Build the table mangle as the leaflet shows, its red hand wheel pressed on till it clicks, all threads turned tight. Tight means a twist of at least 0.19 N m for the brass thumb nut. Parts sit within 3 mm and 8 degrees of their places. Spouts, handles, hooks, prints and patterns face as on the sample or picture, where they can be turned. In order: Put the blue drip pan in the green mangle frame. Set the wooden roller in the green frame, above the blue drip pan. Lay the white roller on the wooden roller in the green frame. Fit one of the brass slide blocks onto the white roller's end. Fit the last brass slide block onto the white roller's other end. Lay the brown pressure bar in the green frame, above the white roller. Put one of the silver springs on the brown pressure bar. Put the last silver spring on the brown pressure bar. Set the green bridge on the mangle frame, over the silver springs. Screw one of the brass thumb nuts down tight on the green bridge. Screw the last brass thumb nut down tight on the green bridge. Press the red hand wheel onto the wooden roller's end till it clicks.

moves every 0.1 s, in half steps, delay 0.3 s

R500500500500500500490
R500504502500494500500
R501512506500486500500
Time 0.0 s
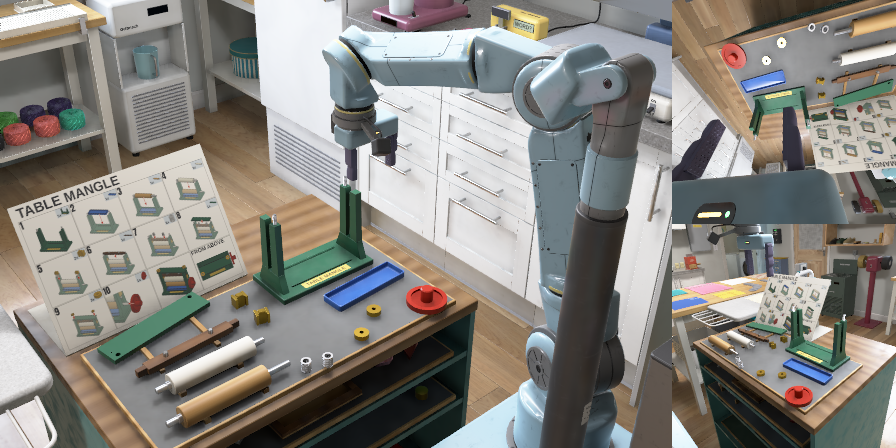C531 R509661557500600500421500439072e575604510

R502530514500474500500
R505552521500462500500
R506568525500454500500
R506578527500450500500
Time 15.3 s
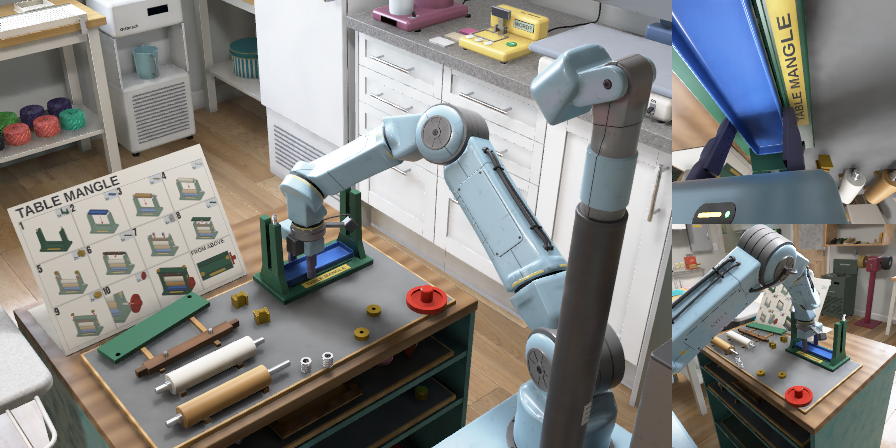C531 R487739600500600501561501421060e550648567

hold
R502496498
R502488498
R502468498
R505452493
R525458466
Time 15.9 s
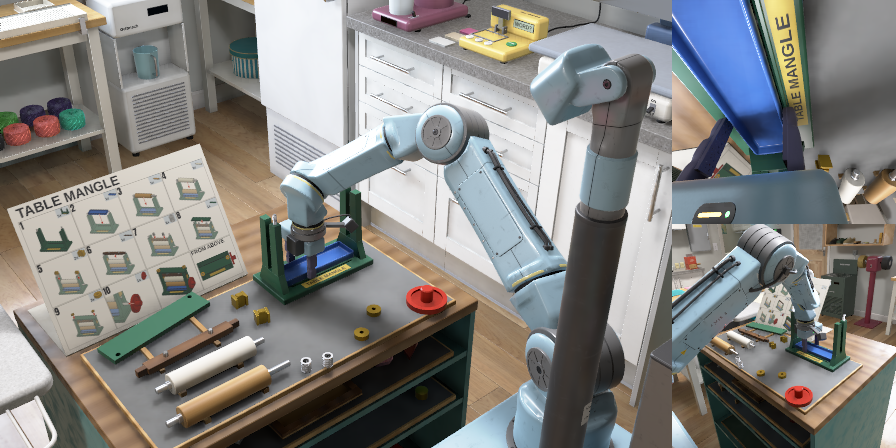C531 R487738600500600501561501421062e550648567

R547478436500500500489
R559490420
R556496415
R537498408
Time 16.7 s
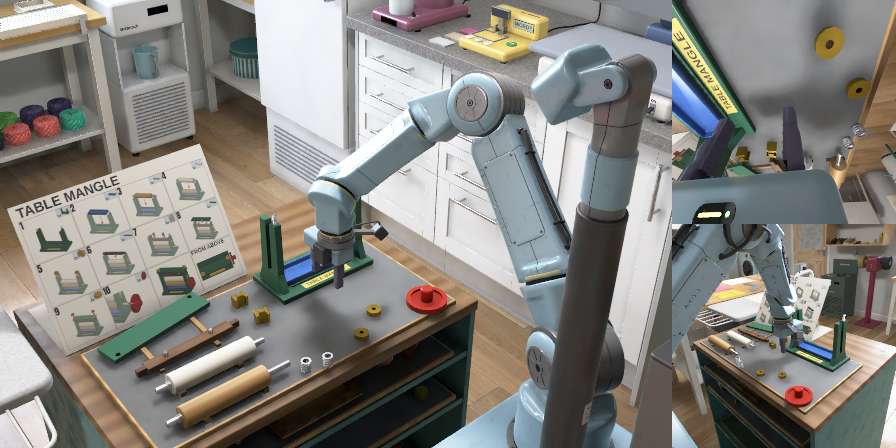C531 R501730573500600501561501421051e560627552

R439496416
R436498421
R431496417
R431496419
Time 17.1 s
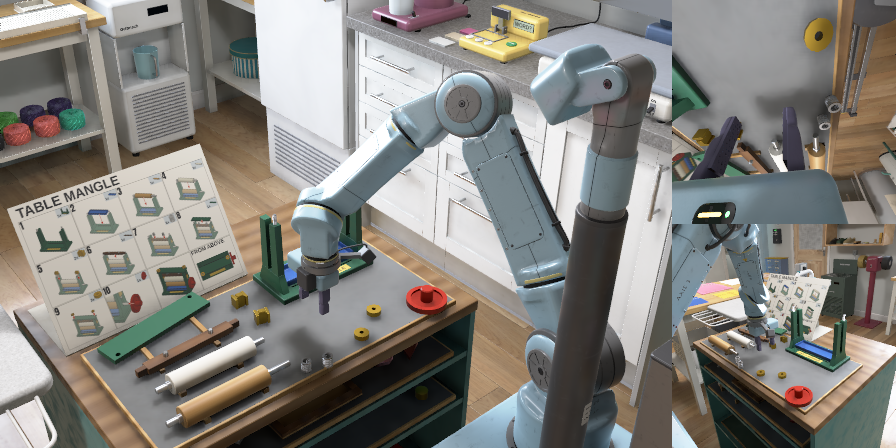C531 R492729555500600501561501421051e554625546

R433496419
R435498419
R431496417
R431496419
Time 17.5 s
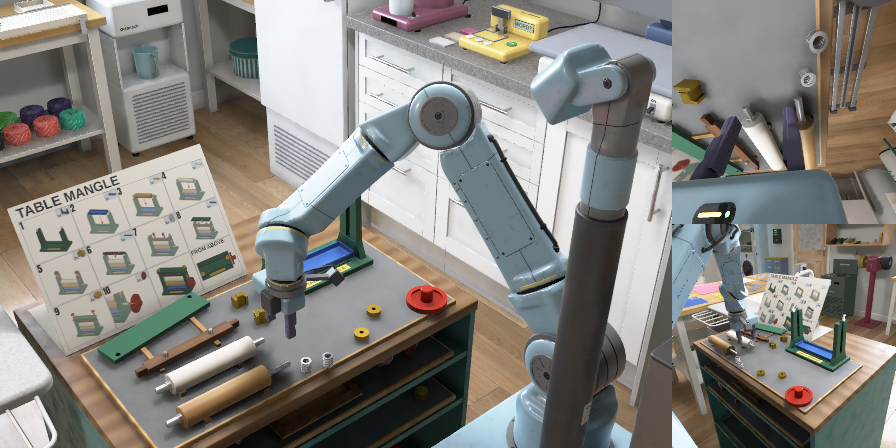C531 R478728538500600501561501421051e542626540

R434498421
R438500424
R441504428
R456506446
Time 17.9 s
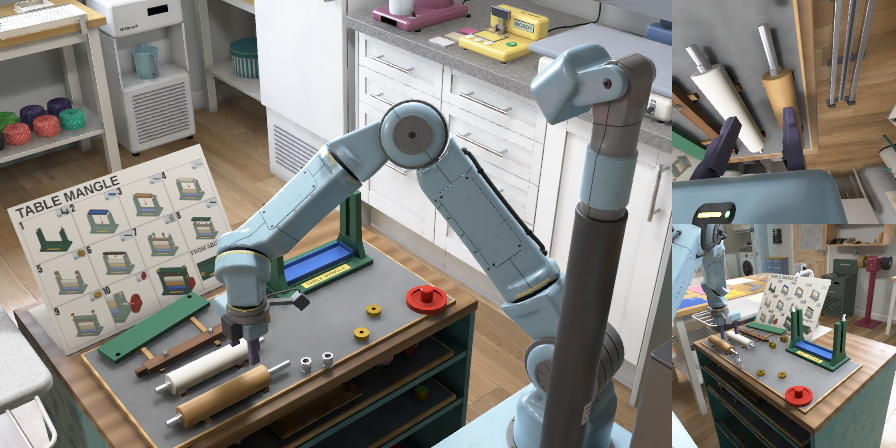C531 R463727520500600501561501421051e530630532

R471508466
R487504484
hold
R500500500
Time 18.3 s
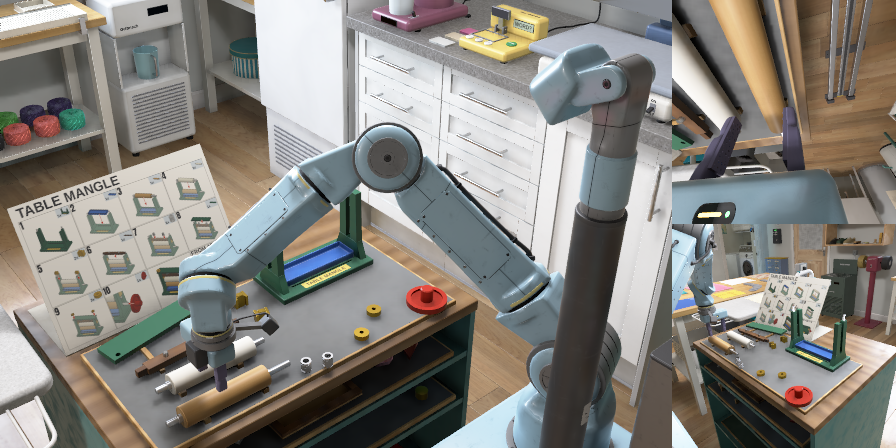C531 R452728507500600501561501421051e520635524

hold
R500504502
R500516502
R499532504e488520512
R498542502
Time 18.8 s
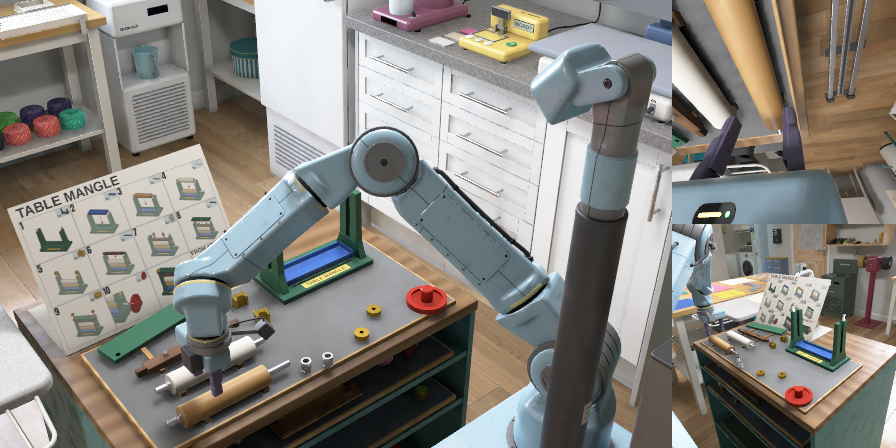C531 R451729505499600500561501421051e518636523

R498544502
R498538500
R498530502
R499514504
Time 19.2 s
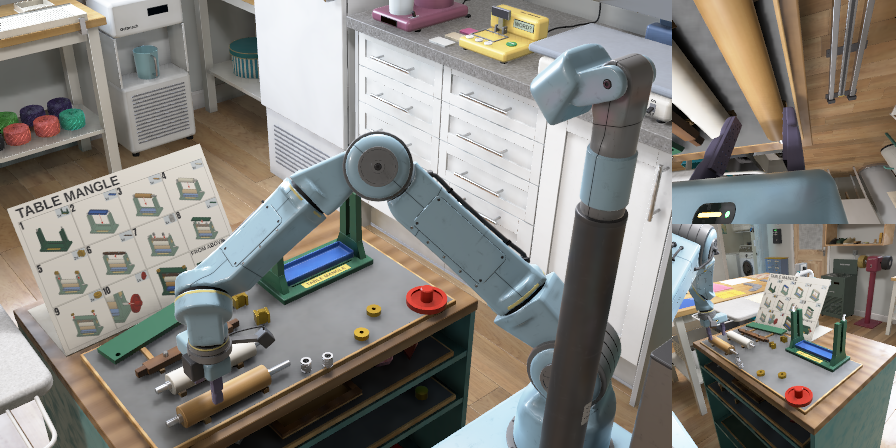C531 R451735506499600500561501421051e516639524

hold
R500500500
R500500500500500498460
R500500500500500498460
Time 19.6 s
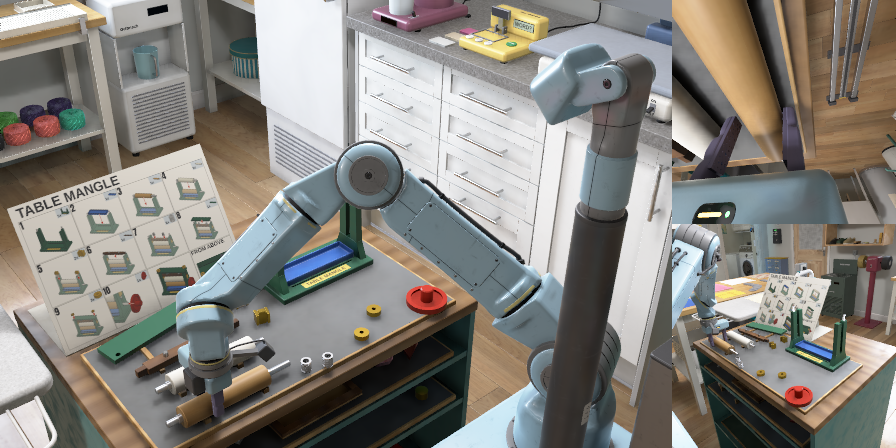C531 R450741506500600500561501421051e514643525

R500500500500500500460
R500500500500500500460
R500500500500500500490
R500500500500500500490
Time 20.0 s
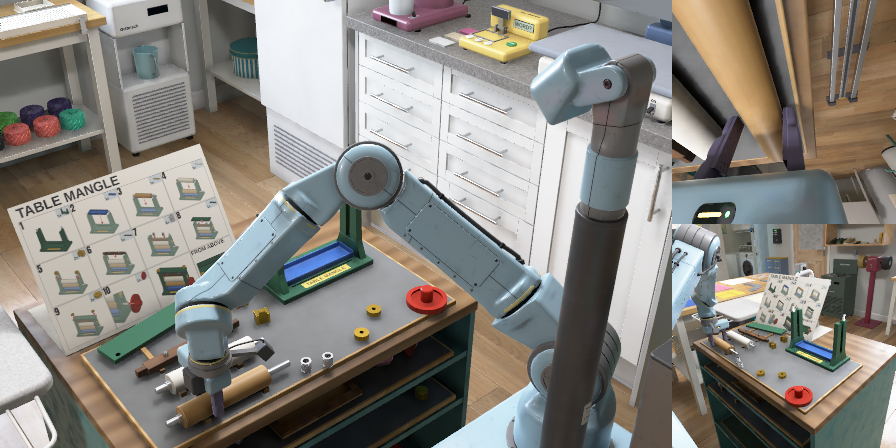C531 R450741507500600500561500421044e513643525

R502500500500500500490
hold
hold
hold
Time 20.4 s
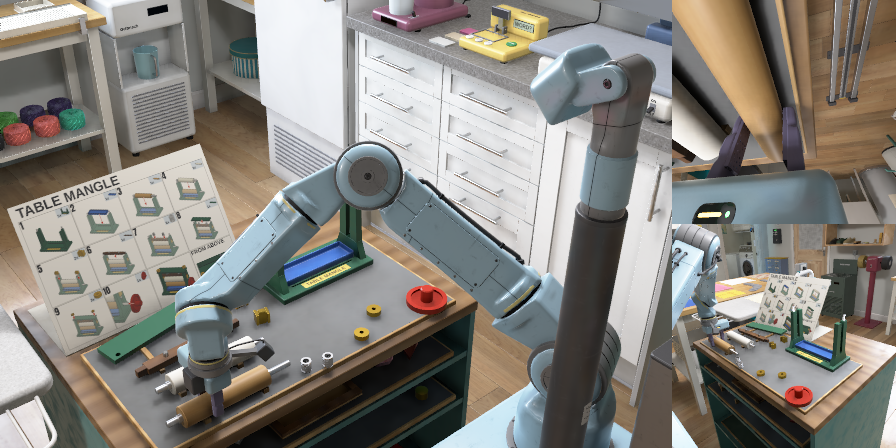C531 R450741507500600500561500421038e513643525

hold
R500486498
R503472504
R517456530
R531446556
R539444575
R544446580
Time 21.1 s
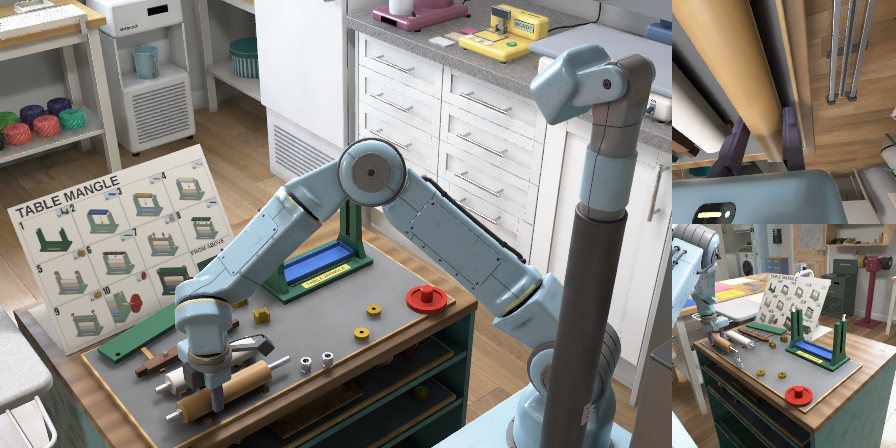C531 R451737507500600500561500421038e515642525

R545450582
R545448584
R545450582
R547450582
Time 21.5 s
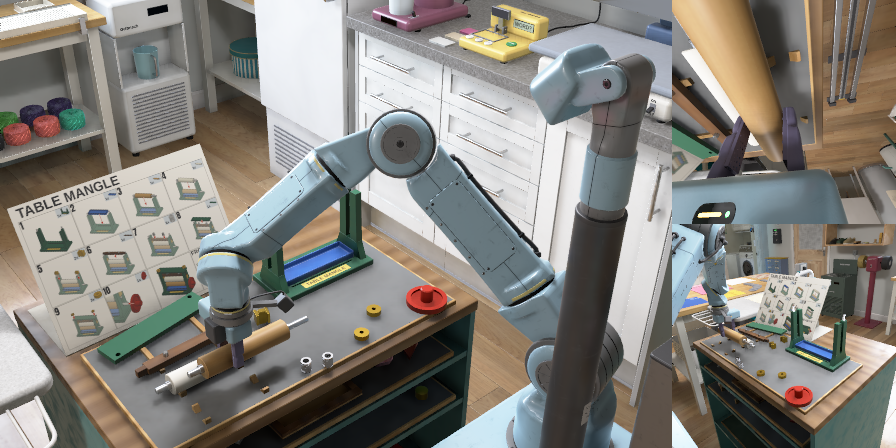C531 R460726523500600500561500421038e526633531

R547450584
R545452582e554482524
R545452582
R545450584
